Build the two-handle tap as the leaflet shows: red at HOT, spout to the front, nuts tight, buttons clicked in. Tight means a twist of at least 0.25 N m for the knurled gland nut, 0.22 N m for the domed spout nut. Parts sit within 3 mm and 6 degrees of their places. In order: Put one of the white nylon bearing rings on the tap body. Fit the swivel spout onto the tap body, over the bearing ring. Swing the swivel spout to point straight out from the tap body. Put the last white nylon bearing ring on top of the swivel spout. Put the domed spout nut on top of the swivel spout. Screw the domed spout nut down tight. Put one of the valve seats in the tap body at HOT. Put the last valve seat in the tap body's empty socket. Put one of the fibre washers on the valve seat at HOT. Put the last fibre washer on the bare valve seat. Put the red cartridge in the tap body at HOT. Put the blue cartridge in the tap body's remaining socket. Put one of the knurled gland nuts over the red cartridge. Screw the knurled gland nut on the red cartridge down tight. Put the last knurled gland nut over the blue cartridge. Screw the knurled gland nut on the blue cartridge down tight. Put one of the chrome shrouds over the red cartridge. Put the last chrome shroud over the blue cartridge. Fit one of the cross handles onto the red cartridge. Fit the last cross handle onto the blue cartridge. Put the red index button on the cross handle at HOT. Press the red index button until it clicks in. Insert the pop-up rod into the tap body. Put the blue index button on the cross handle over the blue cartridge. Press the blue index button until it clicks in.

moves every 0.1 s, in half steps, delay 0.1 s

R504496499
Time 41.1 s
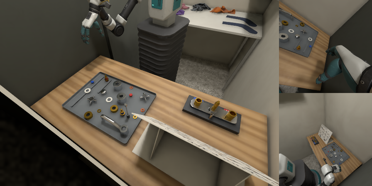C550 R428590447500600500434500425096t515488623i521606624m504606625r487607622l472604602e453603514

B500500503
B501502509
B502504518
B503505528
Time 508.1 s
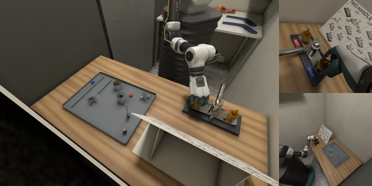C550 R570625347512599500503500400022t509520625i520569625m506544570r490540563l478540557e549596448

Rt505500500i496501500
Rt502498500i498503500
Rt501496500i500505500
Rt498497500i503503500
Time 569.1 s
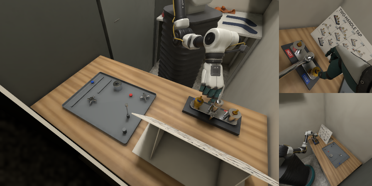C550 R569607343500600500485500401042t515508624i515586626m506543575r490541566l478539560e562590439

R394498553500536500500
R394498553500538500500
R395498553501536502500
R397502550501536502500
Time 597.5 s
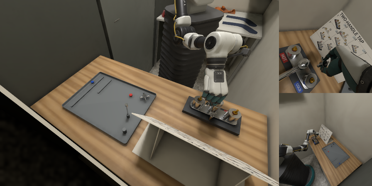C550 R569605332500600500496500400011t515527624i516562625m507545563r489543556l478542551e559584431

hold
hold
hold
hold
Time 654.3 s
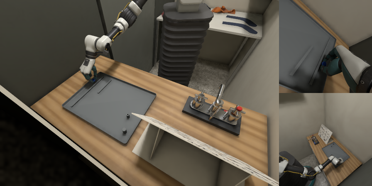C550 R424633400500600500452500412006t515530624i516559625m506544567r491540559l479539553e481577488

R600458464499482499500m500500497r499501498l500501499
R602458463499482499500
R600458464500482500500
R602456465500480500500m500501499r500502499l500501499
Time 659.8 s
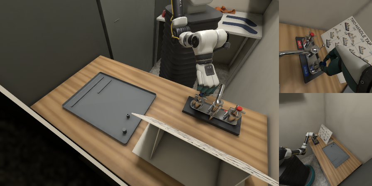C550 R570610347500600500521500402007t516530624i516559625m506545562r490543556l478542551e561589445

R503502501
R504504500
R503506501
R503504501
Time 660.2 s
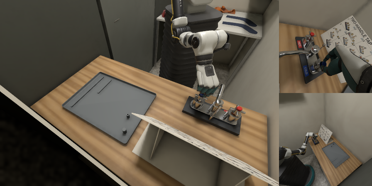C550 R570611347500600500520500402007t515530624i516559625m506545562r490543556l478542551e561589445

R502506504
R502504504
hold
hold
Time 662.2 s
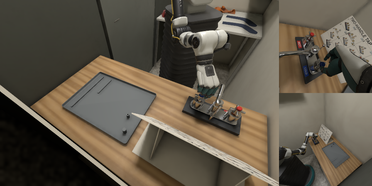C550 R570610347500600500520500402013t515527624i515567626m507543572r490541565l479539558e561589445

Rm500501501r500499501
R501496502
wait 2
Rt500505500i501494500
hold
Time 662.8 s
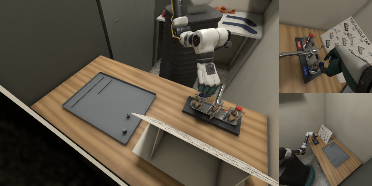C550 R570608347500600500520500402014t515527624i515567626m507544574r490540566l478539560e561589444

Rt500505500i501494500
Rt500505500i501494500
Rt500505500i501494500
Rt500505500i501494500
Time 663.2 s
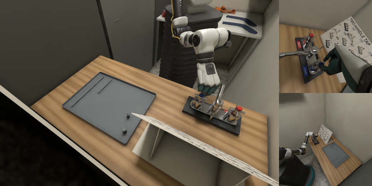C550 R570608347500600500520500402004t515532625i516560626m507544574r490540566l478539560e561589444

Rt500505500i500494500
Rt500505500i500495500
Rt500505500i500496499
Rt500502499i501497499
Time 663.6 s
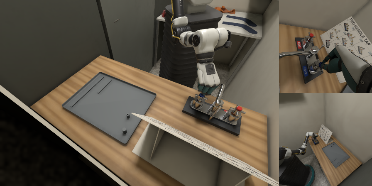C550 R570608347500600500520500402000t515539625i516553626m507544574r490540566l478539560e561589444

Rt500507498i501493498m500500499r500500499l501500499
Rt500504499i500499500r500500498
Rt500506499i500498500
Rt500507498i500496499m500500499l500500499
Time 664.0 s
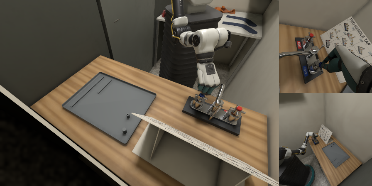C550 R570608347500600500520500402000t515540625i517551626m507544573r490540565l479539559e561589444

R502498504i501495498m500500497r500501498l500500498
R502502504l500500498
R501508502m500500497r500501498l500501498
R501512502r500500498l500501498
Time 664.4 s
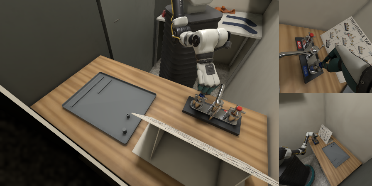C550 R570609347500600500520500402000t515541624i517552626m507544570r490541563l479539557e561589444

R501512502
R502518504t501509497i502491497m500500499r500500498
R501522502t501508497i502490497m500500497r500501497l500501498
R501528502
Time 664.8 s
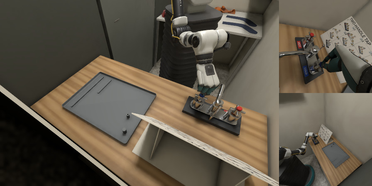C550 R570610347500600499520499402000t515541624i517552626m507544569r490541561l479540555e561589445

R501532502
R501536502
R501538502t500509498i500490497
Rr499500500
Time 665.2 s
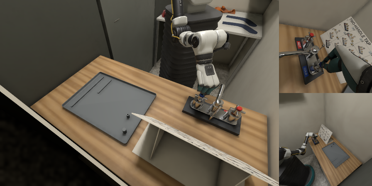C550 R570610347500600498519498402000t515541624i518550625m507544566r490542559l478541553e561589445

hold
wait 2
R499542503i502492497m500501499l501500499
Rt501510497i502491497m500501498r500501499
R500544504r500501498l500500498
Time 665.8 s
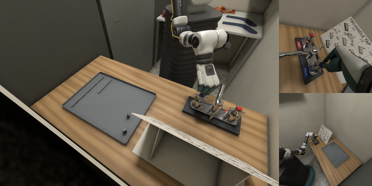C550 R570610347500600499519499402000t515541625i517551626m507545565r490542558l479541553e561589444

Rm500500498
hold
Rt500508497i500492497
Rm500500501r500500501l501500501
Rt501509497i501491497
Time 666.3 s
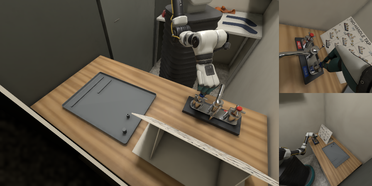C550 R570610347500600499519498402000t515541624i517551626m507545563r490542557l478541551e561589444

R499544503t501508498i502490497
Rt501509498i501492497
Rt501510497i501491497r500500499
Rm500500499l500500499
hold
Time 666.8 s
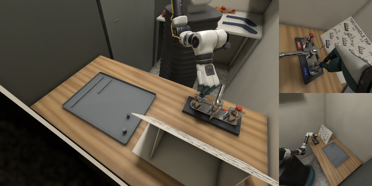C550 R570610347500600499519498402000t515541624i517551626m507545564r490542557l479541552e561589444

Rt501509497i502492497
Ri502491497
R499548503t501505499i501495499m500500501l501500501
Rt500504499i499498499m500499504r500499503l501499503
R500550504t500506499i500496499m500499506r500499504l501499504
Rt500505499i500497499r500499505l500499504
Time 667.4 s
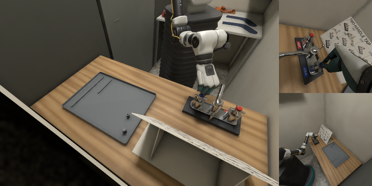C550 R570610347500600498519498402000t515540625i517551625m507544566r490542559l479540553e561589444

Rt501506498i501495498m500500504
Rt501510497i502490497m500500499r500500499l500500499
Rm500500497r500500497
Rl501501498
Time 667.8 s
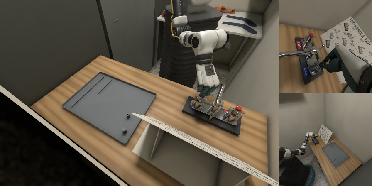C550 R570610347500600498519498402000t515541624i517551626m507544569r490541561l478540555e561589444

R502552504m500500497r500501497l501501498
Rm500500497l501501498
Rr500501498l500501498
Rm500501498r500501498
Rl500501499
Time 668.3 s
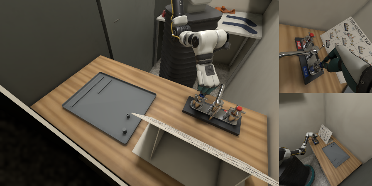C550 R570610347500600498519498402000t515541624i518551626m507544564r490543557l478542552e561589444

hold
R500554504
hold
R499556503
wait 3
R502554504
R501542502
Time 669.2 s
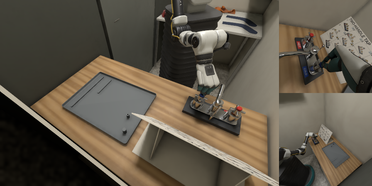C550 R570610347500600498519498402000t515541624i518551626m507545564r490543556l478542551e561589444

R499528498
R500514496
R500504496
R501502497i500492497l500499500
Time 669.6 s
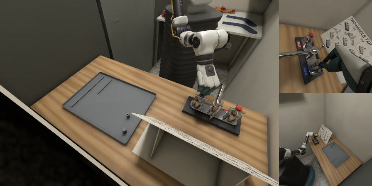C550 R570610346500600501520501402000t516539625i518550625m507545564r490543556l478542551e561588443

Rm500500501r500500501
Rl500499501
Rt501509497
hold
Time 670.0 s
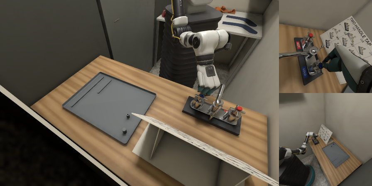C550 R570609345500600500520500402000t514541625i517551626m507545564r490543557l478541552e561588443

hold
hold
Rt501505498i501495498
Rt501504498m500500501r500499501l501500501
Rt501506498i501493498m500499503r500499502l501500502
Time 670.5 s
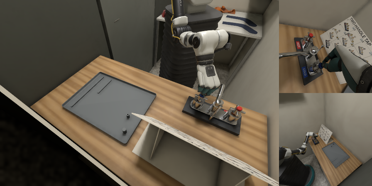C550 R570610346500600500520500402000t514542624i517552626m507545565r490543557l478541552e561588443

Rt501508497i502490497m500500501r500500501l501500500
Rm500500499r499501499
Ri502491497m500500497r499501498l500501498
Rt501503499i501497499m500500498
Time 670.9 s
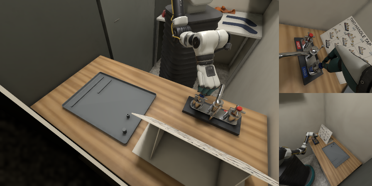C550 R570610346500600500520500402000t514542624i518551626m507544565r490543558l479541553e561588443

Ri500497499m500500501r500499500l500500501
Rt501503498m500500503r500499502
R502508504t501507497i501493497m500500502r500499501
R502514504m500500499r500501499l500500499
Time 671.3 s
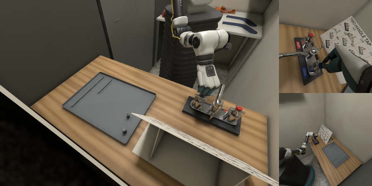C550 R570610346500600500520500402000t514540624i518550625m507544566r490542559l478541553e561588443

R502520504i501494497m500501497r500501498
R502524504t501506497i501496498
R500530504i501497498m500500499
R500534504i501496498
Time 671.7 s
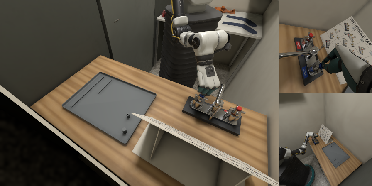C550 R570610346500600499520499402000t514540623i519549625m507545564r490543557l478541552e561588443

R502536504i500497498l501500499
R501538502t501507499i500496498m500500499r500501499
R501542502i500495498l500501499
Rt501508499
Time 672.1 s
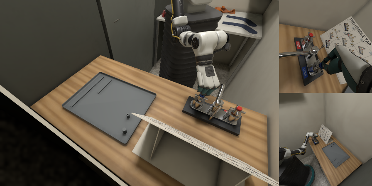C550 R570610346500600498519498402000t514541622i519549625m507545563r490543556l478541551e561589444

R501546502i499494498
R501546502t501508498
Rt502509498
Ri501492497
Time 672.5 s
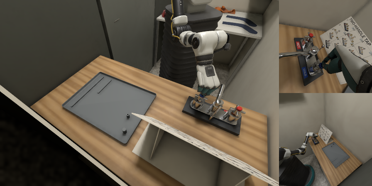C550 R570610346500600498519498402000t514541623i518550625m507545563r490543556l478542551e561588443

Ri501492497
Rt502509498
Ri500491497
R500502496503500501500t502507499i501493497
R500500500t501494502i499506501m500499504r500499502l501498502
R501498502t501476502i498524501m499500507r500498506l501498506
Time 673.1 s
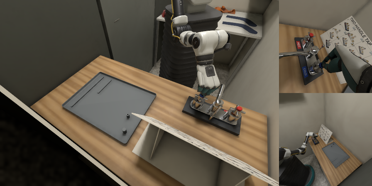C550 R570610345500600500519500402000t514541624i518552626m507544564r490543557l478542551e561588443

R503492510t501469500i497532500m499499510
R504486512t500467500l500499503
R502478508m500499504r500500502l500500502
R503476505t500494499i500504499m500500502r500500502
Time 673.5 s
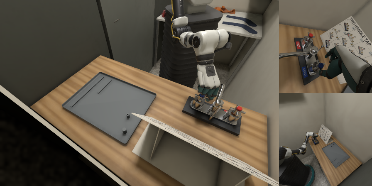C550 R570609346500600500519500402038t515510625i515582626m506543573r490541562l478540556e561589443

R503478505t500501500r500500502l500500502
R503478510t500503500r500500502
R505476518
R505472524r500499501l501500501
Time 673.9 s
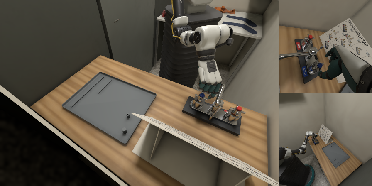C550 R570605347500600500519500402040t515509624i515584625m506543574r490541564l478540558e561588443

R505472529r500499501
R505472529
R505474529
R505474527
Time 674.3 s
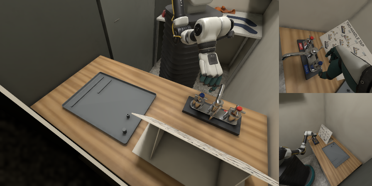C550 R571600352500600499519499402039t515509624i515584625m506543574r490540566l479540559e563589445

R505474527
R506474526
R505476529
R506476526
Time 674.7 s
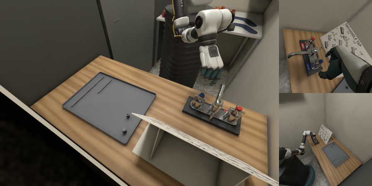C550 R572595358500600500519500402039t515509624i515584625m506543574r490540566l479540559e565590447

R505480522
R505484518
R504488516
R503488514
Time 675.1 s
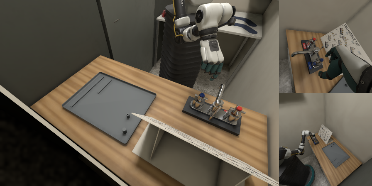C550 R572592361500600500519500402039t515509624i515584625m506543574r490540566l479540559e566590448

R502488513
R504488512
hold
hold
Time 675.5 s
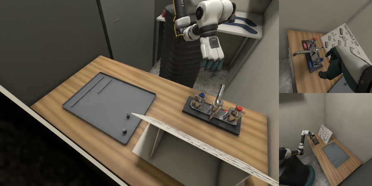C550 R573590363500600500519500402039t515509624i515584625m506543574r490540566l479540559e567591448

hold
hold
hold
hold
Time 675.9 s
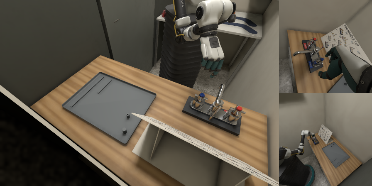C550 R573590363500600500519500402039t515509624i515584625m506543574r490540566l479540559e568591448

hold
hold
hold
hold
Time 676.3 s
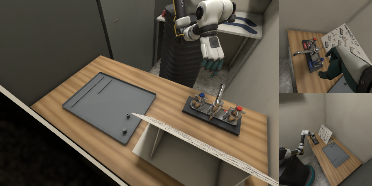C550 R573590363500600500519500402039t515509624i515584625m506543574r490540566l479540559e568591448

done
